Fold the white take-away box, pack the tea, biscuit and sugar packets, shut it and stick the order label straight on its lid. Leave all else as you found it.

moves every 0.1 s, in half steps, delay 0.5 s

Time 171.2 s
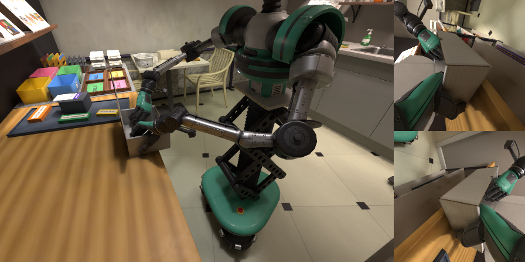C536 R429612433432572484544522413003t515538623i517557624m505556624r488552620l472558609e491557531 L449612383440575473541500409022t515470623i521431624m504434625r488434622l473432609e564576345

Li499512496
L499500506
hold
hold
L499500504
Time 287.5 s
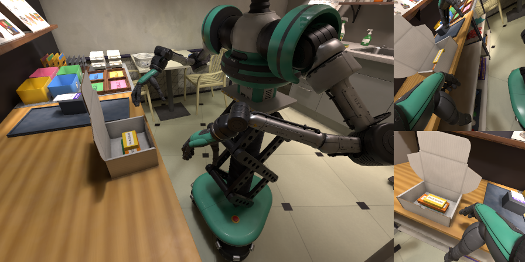C536 R450587431517591461408500461096t515488623i521602626m504607625r487607622l472605602e502571532 L506607364500600500588500452073t515497625i521410626m504410626r487409622l473408608e608570333

R465466489467482517500t500499499m500495500 L449462519526448499500t500500499i500501500m500501500r500503500l500503500
R463466489469482517500t500503500i500502498m500495500r500495500l500497501 L445466522524452499500t501492499i500506500m500504500r500505500l500504500
R461464490469482517500t500503500i500498498m500495500r500496500l500496502 L440474525518462500500t500499500i500502500m500502500r500501500l500502500
R463466488467482517500t500505500i500496498m500495500r500495500l500495502 L434484528512474499500t500495500i500505500m500505500r500505500l500504500
R465466487467480517500i500499499m500495500r500496500l500496502 L427494530508486500500i500504500m500505500l500503500
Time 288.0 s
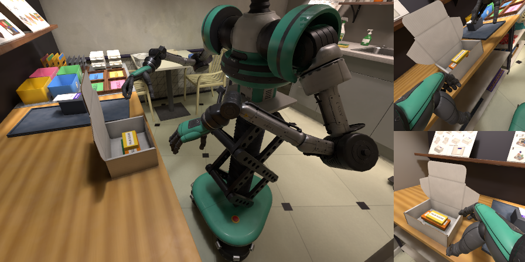C536 R441578428513580441417476449085t515499625i521596627m504602625r487599622l472600605e505572532 L494597370495597523600505499062t515492625i521414626m504414625r487413622l473411609e598582341

R464468485468480515500t500505500i500496500m500495500r500495500 L423500531504494501500t500496500i500505500r500505500l500505500
R460466484468482515500t500504500i500495500m500495500r500496500l500496501 L423504531t500496500i500504500m500505500r500504500
R457468481470484513500t500505500m500495500r500495500l500494501 L428508528t500492500i500504500m500502500r500506500l500505500
R452468477470484511500t500504500i500495500m500495500r500496500 L449518519t501480496i500510498m500505499
R449468474471484508500t500505500i500497500m500499500r500495500l500496500 L473530510t500498500i500504500m500504500r500504500l500504500
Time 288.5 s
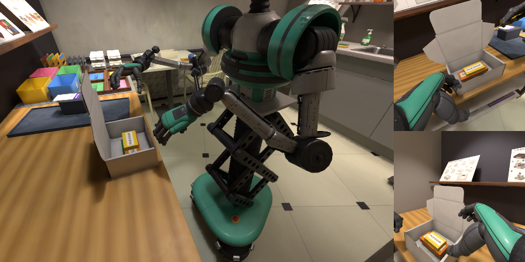C536 R431568424513562423432449448077t515501624i521592626m504594625r487592622l473595607e502577525 L479589376485591538593500537055t515488624i521418626m504417625r487417622l473417609e580591350

R442468467472486504500t501517499i500491500m500496500l500497500 L493538504t500501501i500503500m500504500r500504500l500503500
R439470462475488499500t500503500i500496500m500495500r500496500l500496500 L500542500t499503502i500503501m500504501r500506500l500505500
R448476456481490498500t499501500i500495500r500497500 L502544498m500504500
R465484452485492497500t499498500i500496500m500495500r500496500l499496500 L500540500t500496500i500505500m500505500r500505500l500505500
R492492451493494497500t500503500i500498500m500499500r500497500 L500524502t500496500m500505500
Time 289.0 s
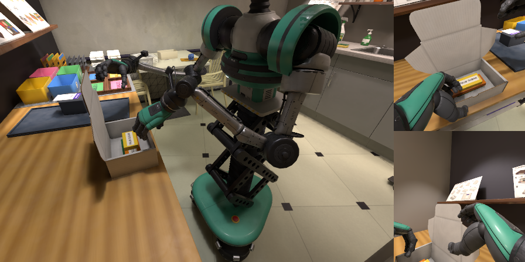C536 R420558420520540411448427455063t515508624i521587625m504586625r488585622l473587609e494584506 L460591384484591539592500539035t515476624i521427625m504424625r487426622l473424609e562592356

R512498448500498500500t501513498i500495499m500498499r500496500l500496500 L502508500t500495500i500505500m500505500r500505500l500505500
R521502446504500501500t500502500i500498500m500496500l500498500 Lt500496500m500505500
R522504450t500507499i500494500m500496500 Lt501493498i500504499m500502499r500505500l500505500
R516502468502498502500t499495501i500500501 L500500500t502482494i500510497m500505498
Lt500498500i500502500m500504500
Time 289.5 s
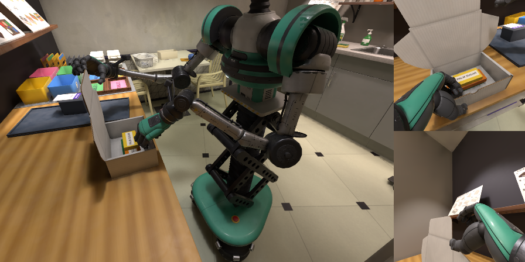C536 R407551409531521407453419466049t515515624i521579625m504580625r488580622l473581609e479579486 L459602384483590539592500539027t515474624i521433626m504431625r487433622l472430609e566593357

R500500500500500500500 Lt500494498i500503499m500502500r500503499l500503500
Rt500498500 Lt501486494i499507497m500503499
Lt502482492i499511496m500505498r500499500l500499500
Lt501487495i500509497m500504499r500502500l500503500
Lt502490496i500509497r500503500
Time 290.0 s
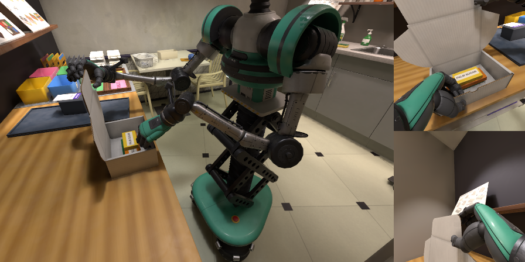C536 R411551397533523408454419464036t515523624i521573625m504575625r488576622l472578609e479580480 L459603384483590539592500539009t516463622i521441624m504438624r487439622l472437609e567593357

Lt502487495i500511496r500504500
Lt502483492i499512495m500504498r501504499
Lt503479490i499514494m500505498r501505498
Lt503476487i499516493r501505498
Rt500503500i500497499m500498500r500497500l500497500 Lt504474486i499518492m500506497l500502500
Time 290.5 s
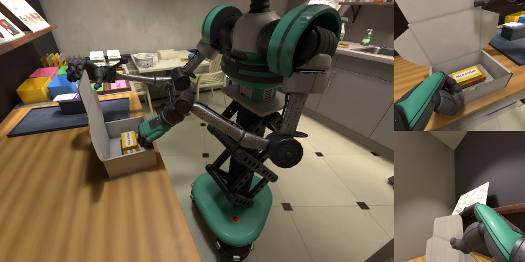C536 R411551397533523408454419464042t515518624i521575626m504575625r488576622l472578609e479580480 L459603384483590539592500539000t516457621i521444624m504442624r487441622l472439609e567593357

R502498502t501504500i500496499m500499500 Lm501507497
R504498501t501511499i500493499m500498500r500495500l500495500 L500500500l500502500
R505498503498498500500t500504500i500497500m500496500 L500506502t501472485m500505498
R505498503t500506499i500497500m500498500r500495500l500495500 L500514502500500500500
R505500503498498500500t501516496i500492498m500494499
R504502501496500501500t502520494i500489498m500494499r500496500l500495500 Li491517491
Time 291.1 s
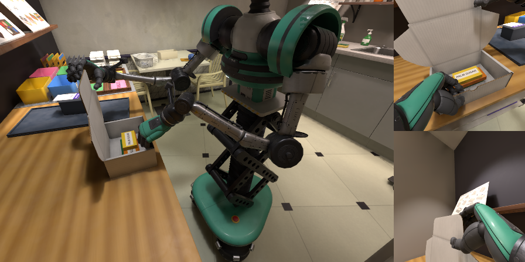C536 R411551397533523408454419464039t515520624i521573625m504574625r488574622l472576609e479580480 L459603384483590539592500539000t518457622i527446624m504444623r488444622l472443609e567593357

R504502501496500501500t503525491i500486496m500492498r500497500
R507500503496498501500t501520492i500486496m500494498 Li492518491l500501500
R507500505497496503500t500518491i500484494m500495498
R507500505495496503500t499515492 Lm501505498l501502499
R509502504493496506500t499519491i499480493m500495499r500495500l500495500 Li500518492
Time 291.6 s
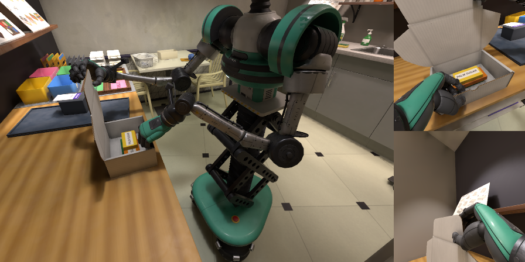C536 R413551398534522408455418464018t516534622i521565624m504569625r488568622l472570609e480580481 L459604384482591538592501539000t519458622i528446624m504445623r488445621l473444609e567593357

R509504506493496506500i499480493 Lt502473485i502517493
R511504506493496508500t499519491i500479493m500496500r500495500l500496500 Lt501473485i499518492l500501500
R511506506494496509500t499519491i501478492m500497500r500497500l500497500 Li495519490
R511508506493494514500t498519491i500477492m500497500r500497500l500497500 Li500518491
R511512504492492522500t497521490i499477491m500497499l500497500
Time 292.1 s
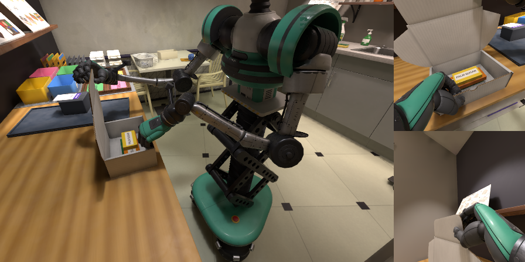C536 R415552398535518408457416467005t519542620i521564624m504561622r488565622l472567609e482582480 L459603384482590539592501539000t517457622i518445624m504444623r488445621l473445609e567593357

R511516504493488532500i498475490r500498500
R511522504492488540500m500498500r500498500l500498500 L502514498
R509524502493488544500t495519491i500473489m500498500r500498500l500498500
R507524503493488546500t494514493i504473488r500498500 Lt500474486l500502499
R504528501495490546500t492512494i504471488m500498500r500498500l500498500
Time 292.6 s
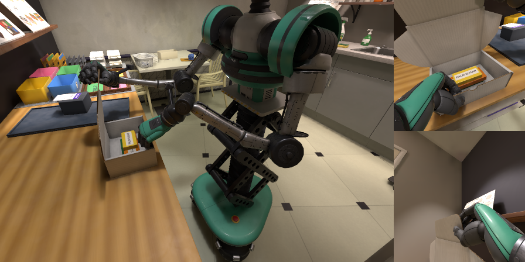C536 R418553400537516408466411471000t520544620i521563625m504554622r488558622l472560609e483583479 L459603384482590539592501539000t517457621i516445624m504444623r488445621l473445609e567593357

R502532500498494547500t496518489i503475491r500498500
R499536496500496547500
R495538495500498547500
R493536495500498549500t493509495i504470488m500498499l500499500
R493538497500498549500t493507496i505471490r500499500l500498500e481478506
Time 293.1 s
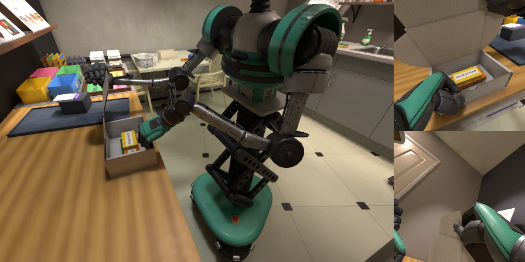C536 R421556402538522410503403477000t526551618i519564626m504552621r488555622l472557609e478578475 L459603384482590539592502539000t517457621i517445624m504444623r488444621l472445609e567593357

R493542495502498547500
R492542493503498544500
R492540493506498529500t491506497i503466489m501498500r500498500l500499500 Lt499474486i503519491l500501500
R494536491t493506497i503468490r500499500
R494532491511498494500t491500501i503473492m501498500r500501500l500501500
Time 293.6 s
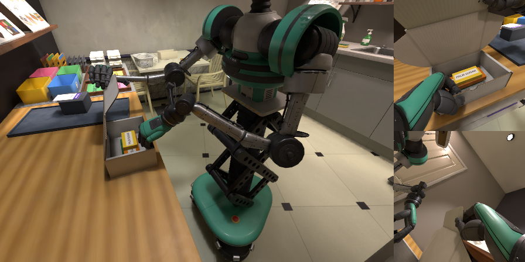C536 R422560402527531409540410481000t528563612i515567627m504551621r488554622l472556609e472572473 L459603384482590539592502539000t517456621i517445624m504444624r488444621l472445609e567593357

R494530489511496485500t487485507i502479495m500503502r500505500l500505500
R494526489512496481500t486473510i503487497m500507503r500508500l500506500
R496522489512498481500t486474509l500506500
R496512491508498482500t489476504i501488496m500507501r500506500l500507500
R499508494508498480500t490481503i501486496m500504501r500503500l500504500 Lt498475486l499502500
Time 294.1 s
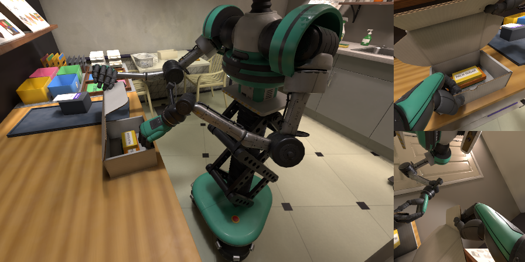C536 R421562402517534408565426485000t531563614i518571628m504552622r488552622l472554609e470570475 L459603385482590539592502539000t517456621i519445624m504444624r488444622l472444609e567593357

R497504495507500476500t491481501i501489496m500506500r500505500l500505500
R495502497507500474500t492485500i502489496m500502500
R496498499507500466500t492486499i501492497m500503500r500505500l500505500 Ll499500500
R496492501509502457500t493489499i501493497m500502500l500504500
R496488501512506448500i501496498m500503500r500503500l500504500
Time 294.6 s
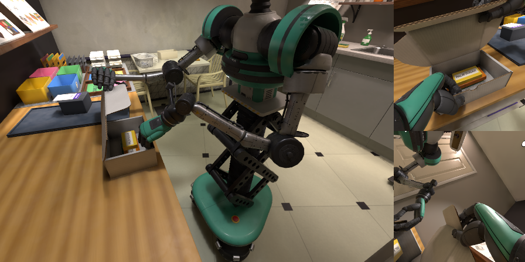C536 R422563402525535410553417483016t518535624i520569627m504561625r488561622l473563609e471570474 L459603384482590539592502539000t517456621i519445624m504444624r488444622l472444609e567593357

R494484499513508444500i501498499m500503500r500503500l500503500e527530521
R494480499514510442500t498499500i500501500 Lt497475487m500506497
R493480497519514443500t504507500i499503501m500498500r500497500l500496500
R493480497519516445500t506514499i499501501m500496499r500493500l500493500
R493482497517516447500t506518497i499499500m500498499r500502500l500502500
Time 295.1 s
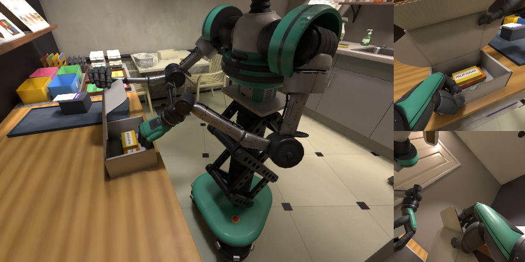C536 R422561401534531411524406476032t512517624i521564624m504566625r488567622l473569609e473573474 L459603384482590539592501539000t517456621i519445624m504444624r488444622l472444610e567593357

R495490497511512465500t502503500i500505501m500504500
hold
R498500498
hold
Lt496475487i501520491r500503499l500501499
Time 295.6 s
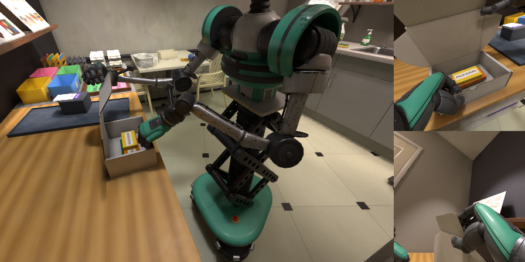C536 R421555401539525411473411463026t514524624i521565624m504566625r488565622l473566609e481581481 L459603384482590539592501539000t517456622i519445624m504444623r488444622l472444610e567593357

hold
R499502496
hold
R497502497
R498502498
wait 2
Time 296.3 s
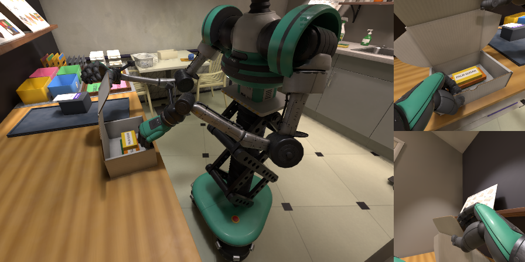C536 R420554401538524411462416461030t515524624i521570625m504570625r488571622l473572609e484583483 L459603384482590539592501539000t516457622i519445624m504444623r487444622l472444609e567593357

R481498537520502496500t500497500i500502500m500502500r500502500l500502500
R462498573539504492500i500503500m500503500r500503500l500503500
R453496586543506489500 Lt495475486i501520490l500502500
R456500573538508486500t501500500i500499500m500499500r500499500l499500500e471456567
R460506553528510480500i500499500l500499500e480464551
R464514534520512477500t500502500i500498500m500498500r500497500l500498500
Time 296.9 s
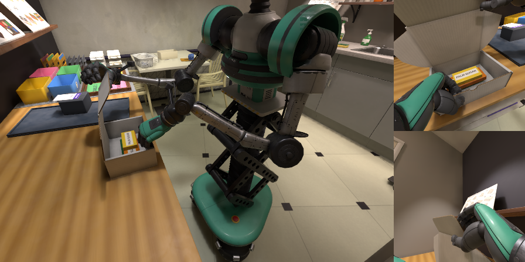C536 R420554401538524411462416461030t515524624i521570625m504570625r488571622l473572609e483583483 L459603384482590539592501539000t516457622i519445624m504444623r487444622l472444609e567593357

R467518519513514475500t500503500r500497500l500497500 Ll500500499
R468520513508516472500t501511498i500495499m500498499r500495500l500495500
R469522509506518470500t500503500i500496500m500495500
R471524506504518471500t500502501i500496501r500495500l500495500
R472522504504518472500t499500502i500497501m500496501l500496500
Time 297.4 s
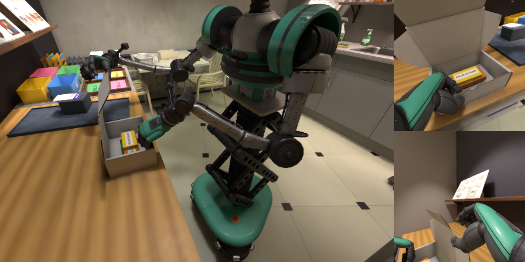C536 R410555419538547420451437440034t515522624i521571625m504571625r488572622l472574609e477574500 L459603384482590539592501539000t516457622i519445624m504444623r487444622l472445610e567593357

R472522504504518472500t500502500i500495500m500495500r500495500l500495500
R470522504504518471500t500505500i500495500m500495500l500496500
R470522504504518471500t500507498i500495499m500498499r500495500l500495500
R472522502504518471500t501518494i499490496m500497498l500496500
R472522502504518471500t500502500i500495500m500495500r500496500l500496500
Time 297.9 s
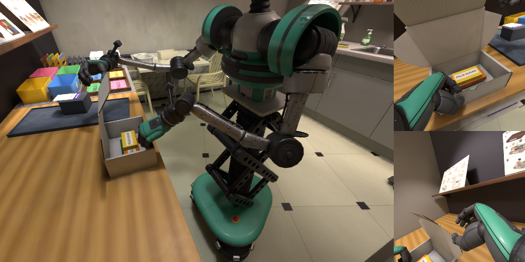C536 R402560423538543418429457445024t515528624i521567625m504567625r488566622l473568609e476572503 L459603384482590539592501539000t516456622i519445624m504444623r487444622l472444609e567593357

R471526500504518472500t499498502i500499501m500497501r500495500l500495500 Lt494476487m501506498l499501500
R472532496505516474500t499495503i500500502m500497501r500495500l500495500
R476550483504512481500t500501501i500496500m500496500r500494500l500495500
R482562465502506489500t500504500i500495500m500495500l500496500
R502546442t500505500i500495500m500495500
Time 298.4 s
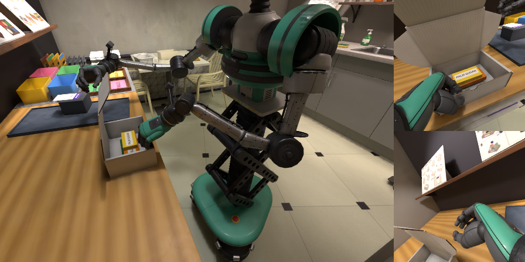C536 R395566424535535413412480456007t516537622i521558624m504561624r488559622l473561609e476571504 L459603384482590539592501539000t516457622i519445624m504444623r487444622l472444609e567593357

R521518434502502500500t500499500i500503500m500502500r500506500l500505500e505512487
R529502453502504500500e512510508
R527500484t500499500i500503499m500502500r500504500l500504500e517510521
R523500503500504500500t500496500i500505500m500504500r500504500l500505500
R523500511500504500500t500497500m500503500l500503500
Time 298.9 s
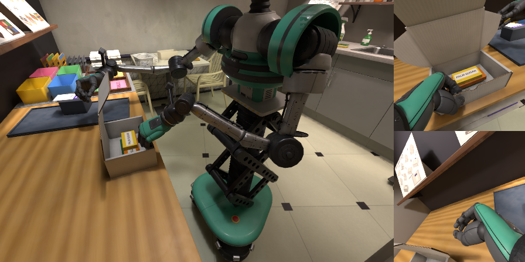C536 R388576420532531410406499466001t515538624i521553625m504555625r488552622l472554609e475571500 L459603384482590539592501539000t516457622i519445624m505444624r487444622l472444609e567593357

R524500515500504500500t500494500i500506500m500506500r500506500l500506500
R524500515500504500500t500498500i500502500m500502500r500502500l500502500
R521500512500504500500t500494500i500506500m500506500r500505500l500505500
R521500510500504500500t500497500i500503500m500502500r500502500l500502500
R518500506500504500500t500491500i500506500m500506500r500506500l500506500
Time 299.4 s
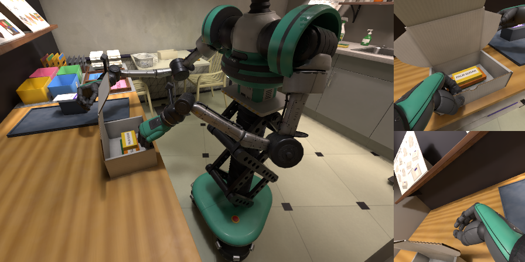C536 R394579412530531410405500469004t515537624i521556625m504556625r488557622l473559609e478574502 L459603384482590539592501539000t516457622i519445624m505444624r487444622l472444609e567593357

R515500503500504500500t501494500i500502500m500502500r500502500l500502500
R514500499500504500500t501488500i500506500m500506500r500506500l500506500
R512500498498504500500t501492500i500502500m500502500r500502500l500502500
R511502496500504500500t501488500i500507500m500507500r500507500l500507500
R511500496500504500500t501492500i500503500m500503500r500503500l500503500
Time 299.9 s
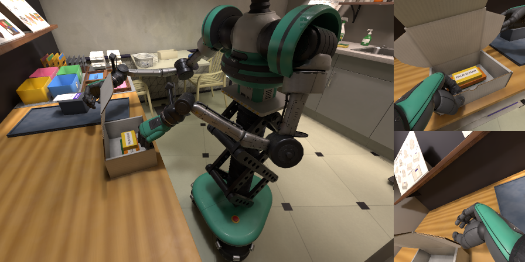C536 R400578415526531409404500473017t515532624i521563625m504564625r488564622l473566609e483576509 L459603384482590539592501539000t516457622i519445624m505444624r487444622l472444609e567593357

R511502496500504500500t501488500i500507500m500507500r500507500l500507500
R511500494500504500500t501492500i500503500m500503500r500503500l500503500
R512500491500504500500t501489500i500506500m500506500r500506500l500506500
R514500489500504500500t501491500i500503500l500503500
R514502487500504500500t501488500i500506500m500506500r500506500l500506500
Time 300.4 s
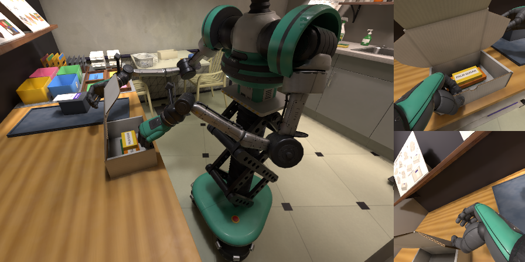C536 R404578416522531408403499477032t515522624i521569625m504569625r487570622l473572609e486576513 L459603384482590539592501539000t516457622i519445624m505444624r487444622l472444609e567593357

R513500485500504500500t501491500i500504500m500503500l500503500
R516500480t501490500i500505500m500504500r500504500l500504500
R518500472t502493500i500502500m500502500r500502500l500501500e498498498
R521502463500496498500t502494501m500501500
R521500457500492498500t502499501i500497500m500497500r500497500l500499500
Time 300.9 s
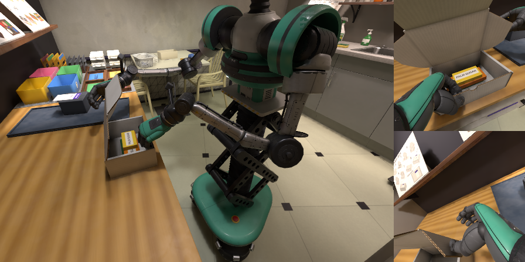C536 R406578415519531407402499480048t515513624i521577625m504577625r487577622l473580610e488576515 L459603384482590539592501539000t516457622i519445624m505444624r487444622l472444609e567593357

R517500455500490500500t501504500l500498500
R510500459502492500500t500508500i500495500m500495500r500495500l500497500
R506500468500496500500t500501500i500499500m500499500l500496500
R504502479500498500500t500509500i500494500m500497500r500495500l500494500
R503502483t501521498i500488499m500493499
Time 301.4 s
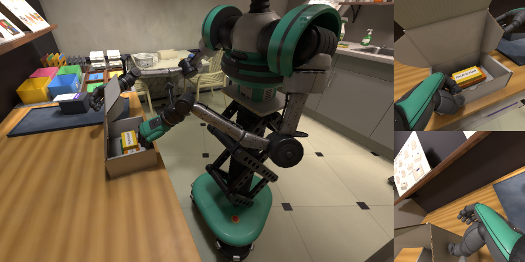C536 R411579409518531407402499481062t515506624i521583625m504582625r487583622l473585610e488576515 L459603384482590539592501539000t516457622i519445624m505444624r487444622l472444609e567593357

R501500485t501525497i500486498m500492499r500495500l500495500 Lt493476487m500506497l501501500
R499502486500500500500t501516497i500492498r500495500l500495500
R499502488t501511497i500490498m500492499r500495500l500495500
R499500488t501508498i499489498m500492499r500491500l500491500
R499500488t501509498i499489498m500493499r500491500l500492500
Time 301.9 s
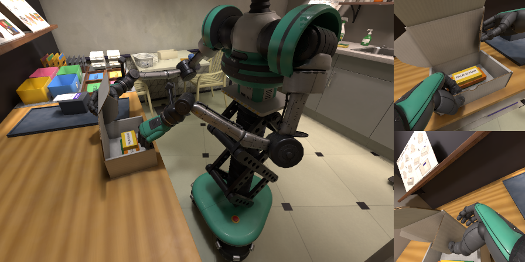C536 R414578400524531408403500475052t515510624i521578625m504578625r487577622l473579610e486578510 L459603384482590539592501539000t516457622i519445624m505444624r487444622l472444609e567593357

R501500487t501511497i500491498m500494499r500492499l500497499
R501500487t501513497i500493499m500495500r500496499l500498499
R500500490t501513496i500493499m500495499r500496499l500498499
R498500490t502511496i500493498m500495499l500499500
R496502491500498500500t502512496i500491497m500494498r501496499
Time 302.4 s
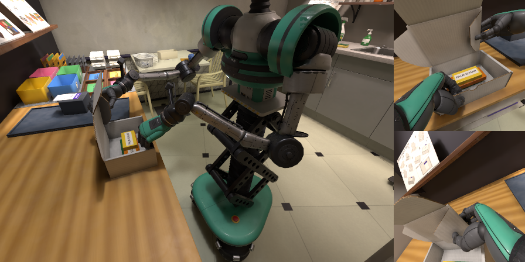C536 R414579397524531408403500474019t516531622i521563624m504566624r487569622l473571610e485578507 L459603384482590539592501539000t516457622i519445624m505444624r487444622l472444609e567593357

R498502488t502513496i499490497m501493499r501496499l500499500
R498500488t502515495i499490497
R500502490t502517494i499489497m501492498r500496499
R500502492t503519493i500487496m500491497l500499500 Ll501502499
Rt503520492i500486495m500490496
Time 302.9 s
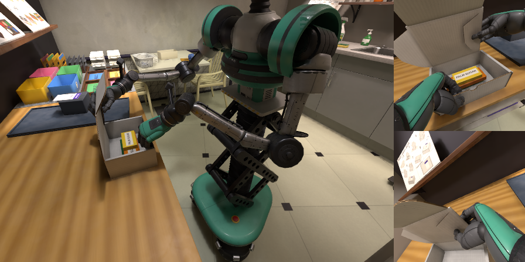C536 R414578395524531408403500474004t516538621i521556623m504559623r487562622l472566609e484578506 L459603384482590539592501539000t516457622i519445624m505444624r487444622l472445609e567593357

Rt504522491i499485494m500489496r500495498
Rt503521491i498486494l500499500
Rt503518493i498488495m500490496r501496499
Rt503515495i500490496m501492496r501497499
Rt503512496i500492497
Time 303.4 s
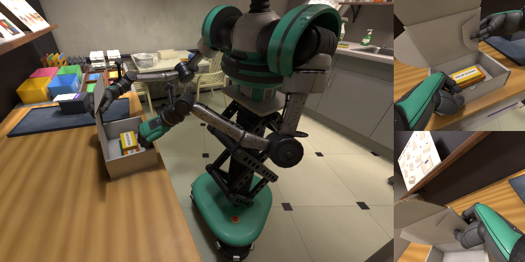C536 R413578394525531408404499474003t515538622i521555624m504558625r487561622l472565609e484578504 L459603384482590539592501539000t516456622i519445624m505444624r487445621l473445609e567593357

Rt503510497i500493498m501493497
Rt502507498i500495499m500495498r500498499
R503502497t500503499i500498499m500498499r500499500
R504502501t500500499i500501500m500501500r500501500l500501500
R505502503t500499500i500502500m500501500r500501500l500502500
R503502503i500501500l500501500
R501502506i500501499m500501499r500501500l500501500 Lt494476487l501500500
R502502508t500498500i500503500m500502500r500503499l500503500
R500502508t500491500i500512500m500510499r500505499l499506500
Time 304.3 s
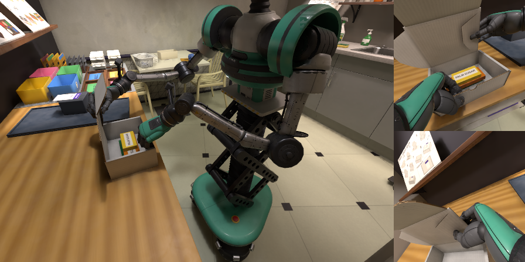C536 R413578394525531408404499474005t515536623i521555625m504557625r488561622l472565609e483578504 L459603384482590539592501539000t516456622i519445624m505444623r487445621l473446609e567593357

R500500508t500494500i500508500m500506499r500503499l499504500
R498500509t501488501i500509500m500509499r500508499l500508500 Ll499500500
R498500509500502500500t501490501m500504500l500504500
R498500511t501486501i500507501m500506501r500508500l500506500
R500500510m500503501r500502501l500502500
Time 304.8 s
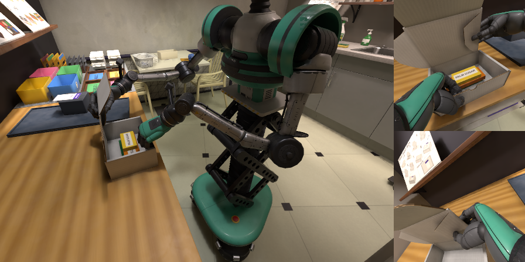C536 R414579395525531408404499473012t515533623i521559625m504561626r488565622l473569609e484578505 L459603384482590539592501539000t516456622i519445624m505444623r487445621l473445609e567593357

R498500511t501490500i500506500m500506500r500503501l500504500
R497500513500502500500m500504500l500502500
R497500513t501493500i500506500m500505500r500504500l500503500
R497500515i500505500m500505500r500505500l500503500
R494500522500502500500t500496500i500505500m500505500r500505500l500504500
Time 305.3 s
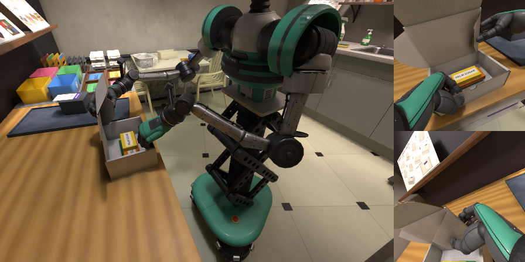C536 R414578398524531408403499474041t515516624i521572625m504572625r488575621l472578609e485578507 L459603384482590539592501539000t516456622i519445624m505444623r487445621l473445609e567593357

R491500533500506500500t500501500i500504500m500504500r500505500l500504500
R483500546500508500500t499503500m500503500r500503500
R482502559502508500500t499505500m500501500r500501500
R494502569504502501500t500504500i500499500m500499500
R513504569509492502500t500509500i500494500m500496500r500497500l500497500
